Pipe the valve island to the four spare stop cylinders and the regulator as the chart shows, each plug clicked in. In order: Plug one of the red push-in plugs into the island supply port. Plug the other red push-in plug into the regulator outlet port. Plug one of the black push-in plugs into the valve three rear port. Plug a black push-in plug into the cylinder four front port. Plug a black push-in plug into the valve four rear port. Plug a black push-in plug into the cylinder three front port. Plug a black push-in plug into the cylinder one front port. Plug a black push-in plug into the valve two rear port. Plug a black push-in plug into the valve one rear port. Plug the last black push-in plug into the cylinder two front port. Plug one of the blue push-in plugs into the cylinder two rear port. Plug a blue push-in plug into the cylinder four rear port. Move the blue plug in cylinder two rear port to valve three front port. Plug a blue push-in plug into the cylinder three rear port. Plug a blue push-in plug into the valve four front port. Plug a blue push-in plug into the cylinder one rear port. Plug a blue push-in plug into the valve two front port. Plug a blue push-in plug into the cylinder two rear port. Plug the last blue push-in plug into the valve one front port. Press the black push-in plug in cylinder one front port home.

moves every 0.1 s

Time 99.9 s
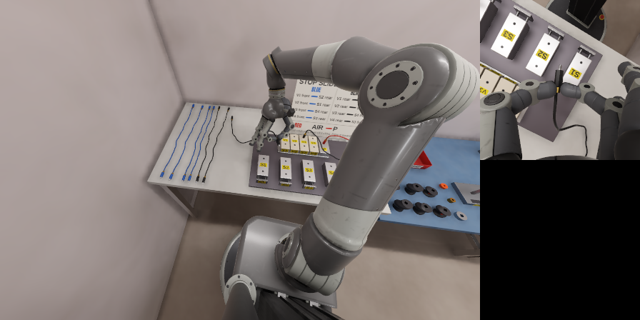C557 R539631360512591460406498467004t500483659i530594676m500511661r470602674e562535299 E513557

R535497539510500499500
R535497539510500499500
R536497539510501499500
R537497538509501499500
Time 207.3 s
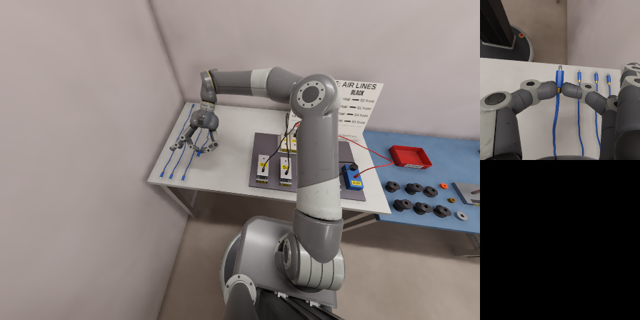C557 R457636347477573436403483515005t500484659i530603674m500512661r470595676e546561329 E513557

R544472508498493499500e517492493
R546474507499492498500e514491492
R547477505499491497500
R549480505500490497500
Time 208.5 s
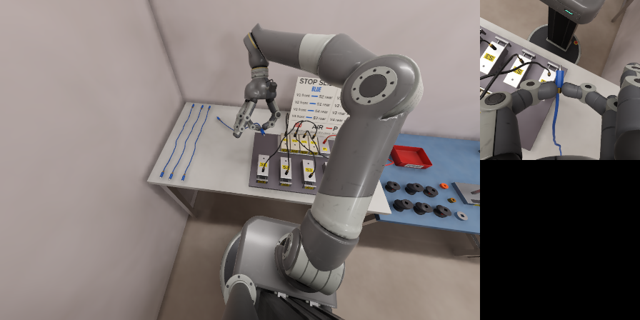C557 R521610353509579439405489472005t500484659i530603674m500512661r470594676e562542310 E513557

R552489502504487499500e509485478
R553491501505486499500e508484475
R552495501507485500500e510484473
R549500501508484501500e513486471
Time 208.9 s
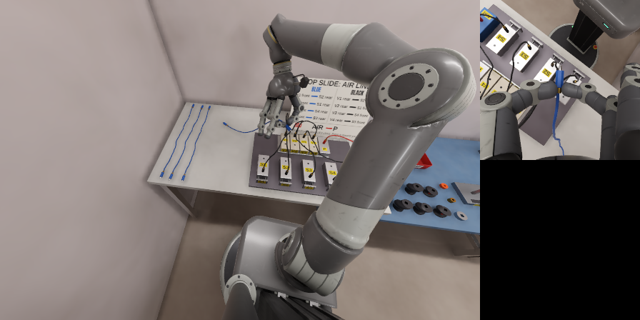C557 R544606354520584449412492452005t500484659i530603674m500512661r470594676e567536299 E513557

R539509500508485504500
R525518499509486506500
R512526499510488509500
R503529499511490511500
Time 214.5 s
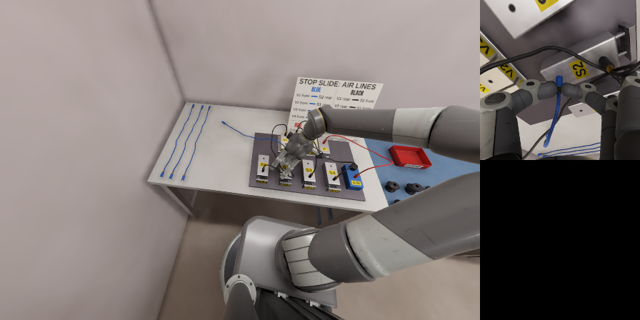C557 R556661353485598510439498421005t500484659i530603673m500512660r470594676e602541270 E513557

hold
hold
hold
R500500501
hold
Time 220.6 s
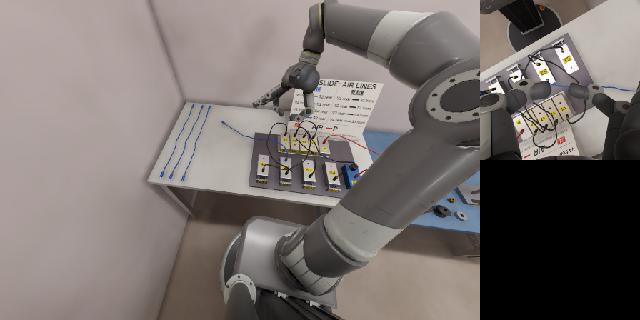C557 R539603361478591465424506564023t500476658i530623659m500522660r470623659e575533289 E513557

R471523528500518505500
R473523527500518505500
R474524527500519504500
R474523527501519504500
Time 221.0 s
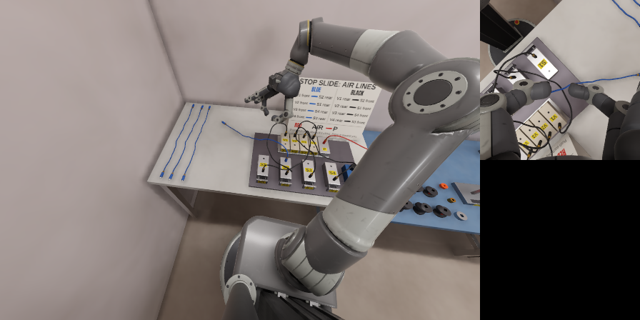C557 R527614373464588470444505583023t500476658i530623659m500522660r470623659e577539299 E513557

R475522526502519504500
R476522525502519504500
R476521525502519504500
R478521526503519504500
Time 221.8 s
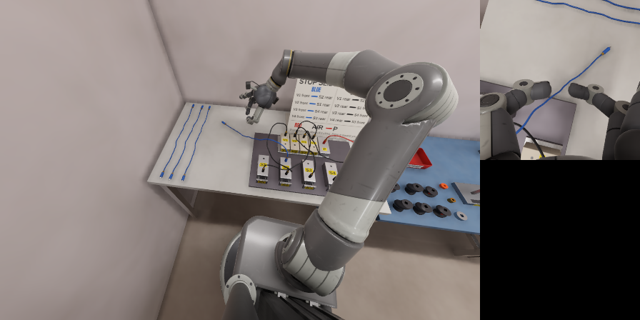C557 R506633395447585497496501600023t500476658i530623659m500522660r470623659e574545308 E513557

R481519523504519502500
R482519523504520501500
R481519524504520501500
R481520523504519501500
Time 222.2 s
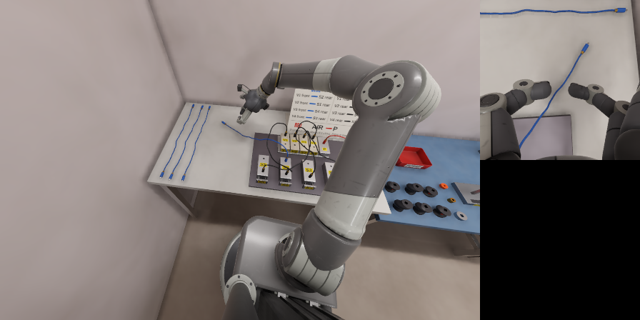C557 R497642406447584515525498597023t500476658i530623659m500522660r470623659e569546312 E513557

R481522524504519500500
R480524524504519500500
R479526525504519500500
R481527524504518500500
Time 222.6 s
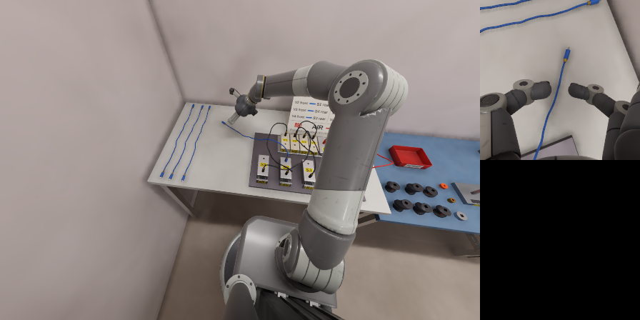C557 R488653417454583532551496586023t500476658i530623659m500522660r470623659e558548317 E513557

R482527521504515499500
R486524516504510499500
R490519511503506499500
R496512506
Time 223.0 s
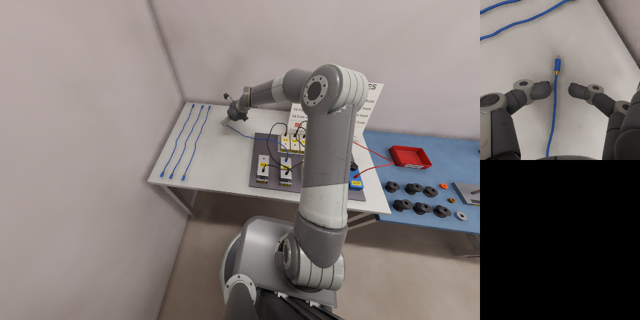C557 R482664424460582541564493576023t500476658i530623659m500522660r470623659e547552322 E513557

R499505503501501500500
R501501501
hold
hold
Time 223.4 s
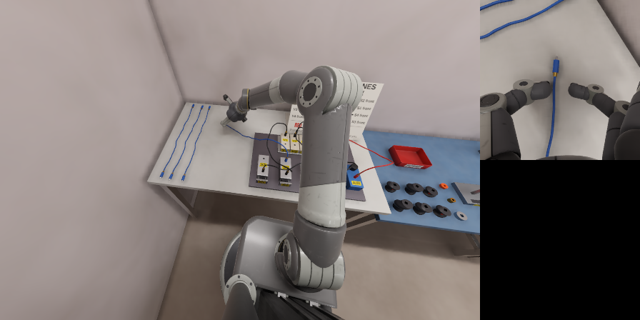C557 R481665425460581542565492576023t500476658i530623659m500522660r470623659e546553323 E513557

R495504503500501500500
R491509507500502500500
R487516509500502500500
R487520510501502500500
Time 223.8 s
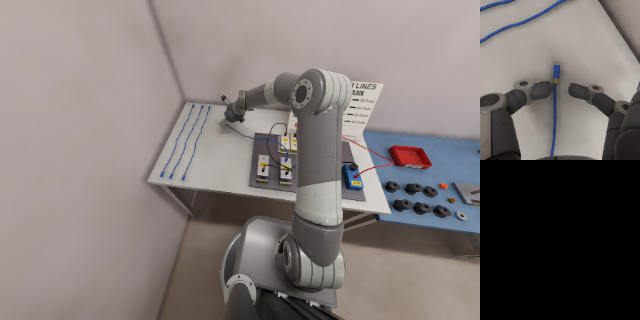C557 R478669427461582543567493574023t500476658i530623659m500522660r470623659e542556326 E513557

R490521508501502500500
R494518504
R497512501
R500507501
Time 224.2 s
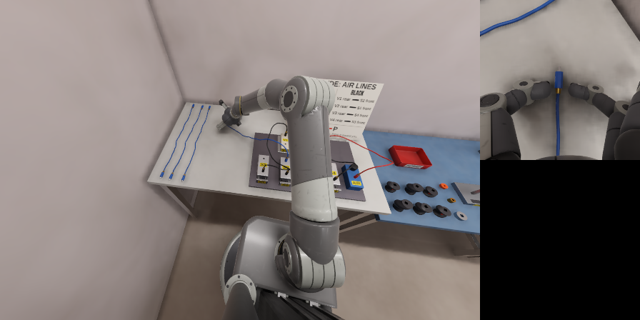C557 R475677429462581544568492573023t500476658i530623659m500522660r470623659e538561329 E513557

R501503500
R501501500500501500500r500502498
R500501500
Rt500504500i500502498m500496500
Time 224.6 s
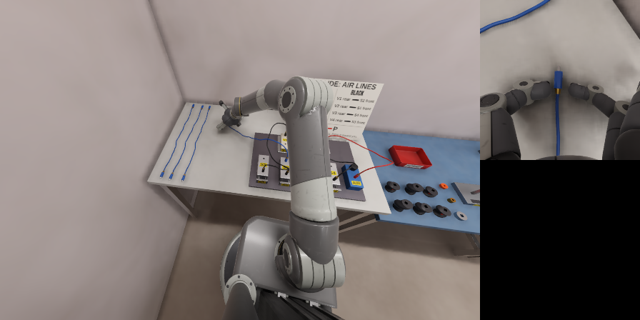C557 R475678430463581545568492573023t500476658i530623659m500522660r470623659e538561329 E513557

Rt500505500m500495500
Rm500495500
Rt500504500m500495500
Rt500503500m500495500
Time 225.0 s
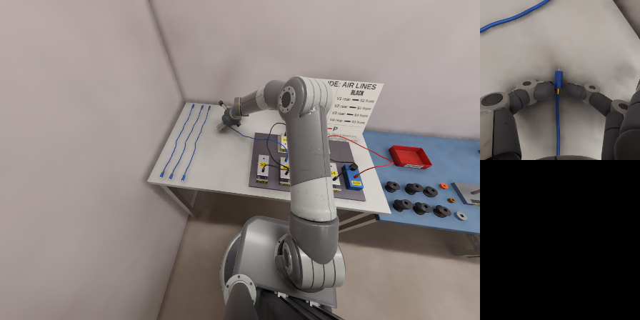C557 R475678429463581545568491573013t500480658i530622659m500517660r470623659e537561329 E513557

Rt500503500m500495500
Rt500504500m500495500
Rt500504500m500495500
Rt500501500m500495500
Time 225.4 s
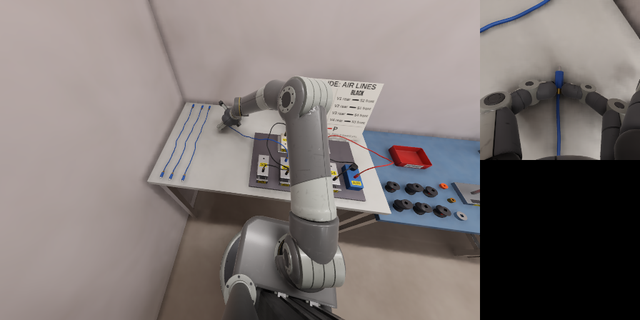C557 R475678429463581545568491573006t500483658i530622659m500512661r470623659e537561329 E513557

Rt500502498i500502498m500495497r500501499
R500500500i500500499r500499500
R500497500t500504497i500499500m500494496r500499501
R500492500t500505498r500499501
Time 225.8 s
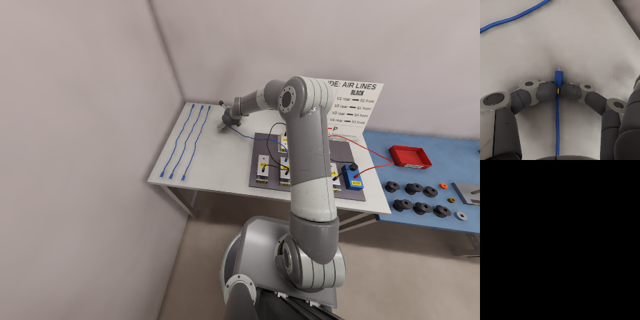C557 R475677429463581545568491573005t500483658i530619662m500511660r470621660e537561329 E513557

R500487500i500502499m500493497r500499501
R500483500t500506497i500502498m500492496r500499501
R500484500i500501499r500497502
R500487500t500506497i500497502m500490495r500496503
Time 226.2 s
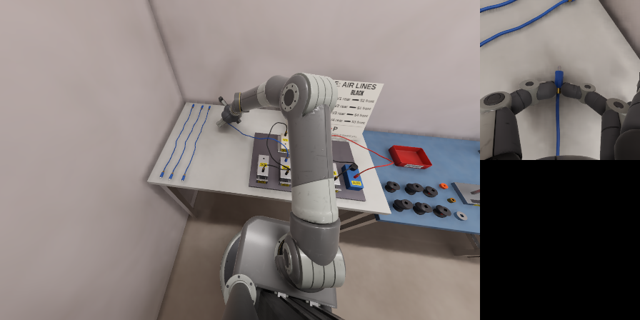C557 R475671429462581545568492572005t500483658i530618662m500511661r470619662e538558327 E513557

R500493500t500507496i500492506m500490494r500495504
Rm500489494r500493505
Ri500492505m500488493r500493505
Rt500508496i500494504
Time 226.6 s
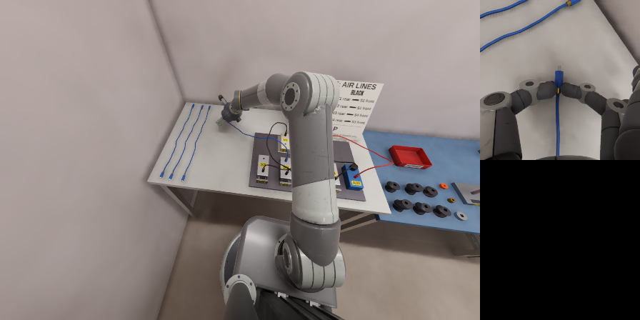C557 R475669429462581544568492572005t500483658i530611668m500511661r470612667e538557326 E513557

R501498500t500509495i500494504m500487492r500494504
R502492500499501500500i500493504m500486492r500494504
R505484500498502500500r500494504
R510472500497505501500e503487489
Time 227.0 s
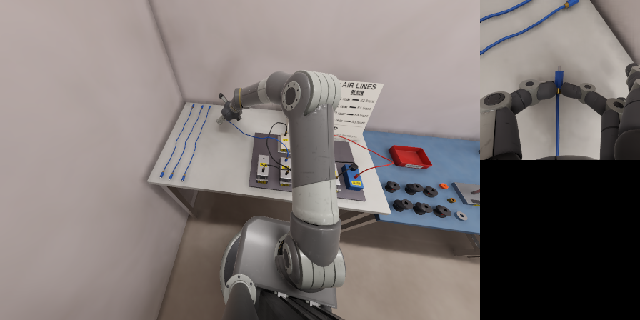C557 R476666429463582544570493572005t500483659i530603673m500511661r470606671e538555324 E513557

R516462501495508501500i500495502r500497502e503483485
R522456502492511502500t500510494i500495502m500484490r500498501
R525455502491513503500t500511493i500495502m500483489r500499500
R527455501491514503500t500512493i500498501m500481489r500501499
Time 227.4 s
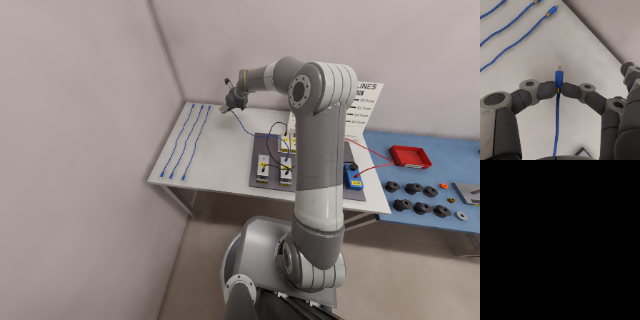C557 R485648430467585541580502560005t500483659i530597675m500511661r470602673e539547318 E513557

R528455499492514503500t500513492i500501500m500481488r500500499
R531458495494515504500i500503499m500480487r500499500
R534462490495516503500t500514492i500504498
R536465485498516502500t500514491i500503498m500479486
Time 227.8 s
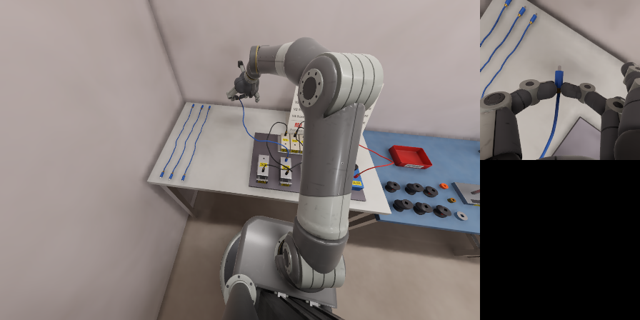C557 R498629428472587540591512539005t500483659i530599674m500511661r470602673e540539308 E513557

R536468480500516501500i500503498m500478486
R538472477501516500500t500515490m500478485
R539474475502516498500
R538477473503516497500t500516490i500499500m500476484r500499500
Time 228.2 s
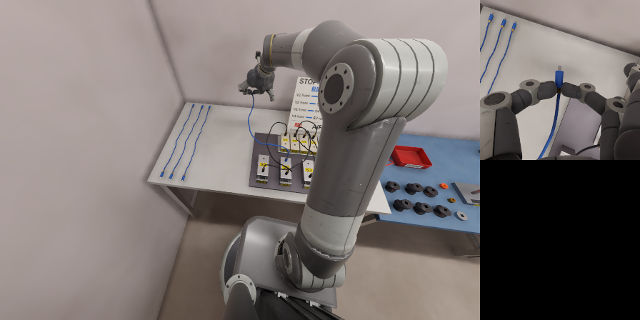C557 R515616419482586548598512516005t500483659i530602673m500511661r470602673e541528292 E513557

R537479472503516496500
R538481471503516496500t500517489i500498501m500475483r500498501
R538482470503516495500
R538483469504516494500t500517488i500498502m500474481r500498501
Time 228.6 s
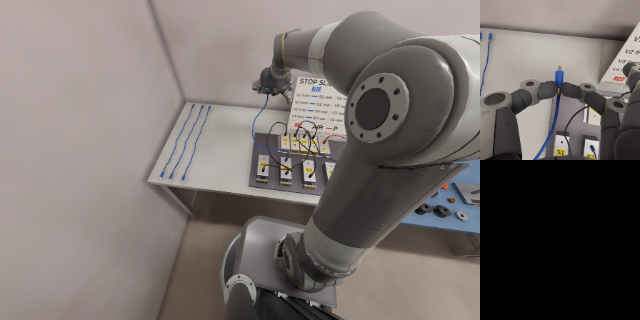C557 R532608406499583555599507492004t500483659i530600673m500511661r470600674e541522273 E513557

R538484469504516494500
R538485468503517493500t500518488i500497502m500473480r500497501
R537486468503517493500
R537487468503517492500t500519487i500497501m500471479r500497501
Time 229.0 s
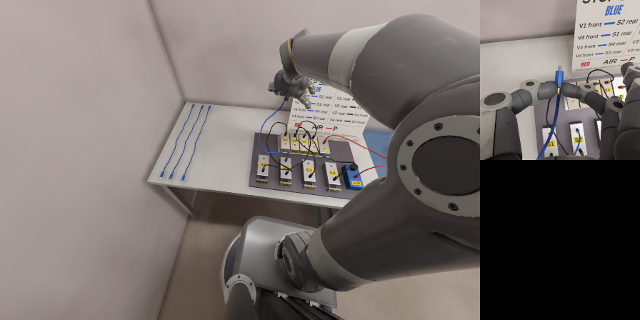C557 R549601392520579558595500468004t500483659i530598675m500511661r470597675e543519257 E513557

R537488468502517492500
R538489468501517493500
R538490468501517493500
R538492469500518493500
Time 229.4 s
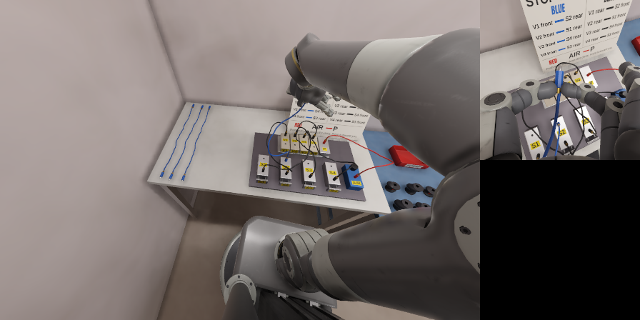C557 R566596378541574553584492446004t500483659i530596676m500511661r470595675e545519246 E513557

R538493469499518494500
R538496470499518495500
R538498470498519496500
R537502472496519498500
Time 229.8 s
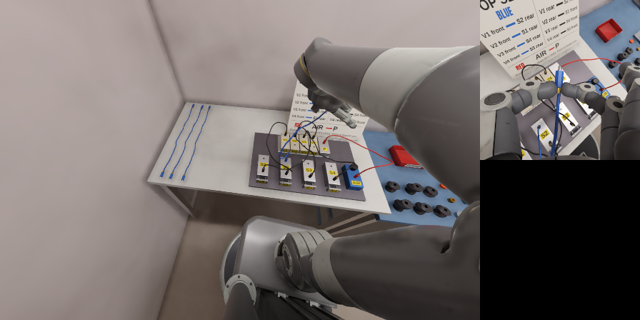C557 R583593364559571539565487425004t500483659i530596676m500511661r470595675e545519242 E513557

R535506475495518500500
R533512477495518503500
R530517480495517506500
R524523486494515509500t500518488i500498501m500473481r500498501
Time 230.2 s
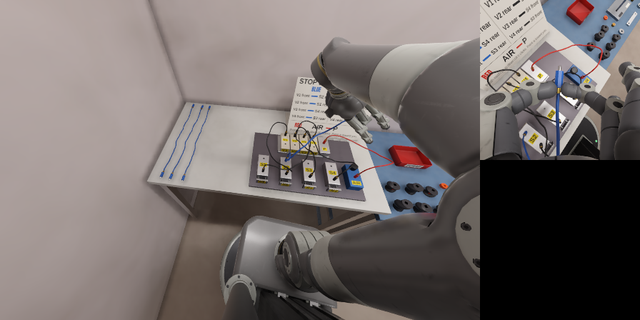C557 R598598354562576518545484412004t500483659i530596676m500511661r470595675e545519247 E513557

R519527490494513512500t500516489m500476483
R515529493495510513500t500513491i500495502m500481487r500495503
R513529494496509514500t500512492i500497501m500483489r500497502
R511528495497509516500t500513491i500499500m500480487r500499501
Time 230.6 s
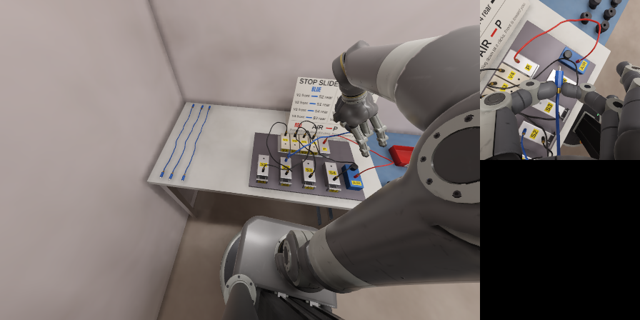C557 R604611349548588502532484407004t500483659i530592677m500511661r470592677e546519258 E513557

R510526496497508517500t500515490i500502499m500477485r500501499
R510525496497506517500t500517489m500475483r500502499
R508524497497505517500t500518487m500473480
R507522498497505517500t500519487m500472479
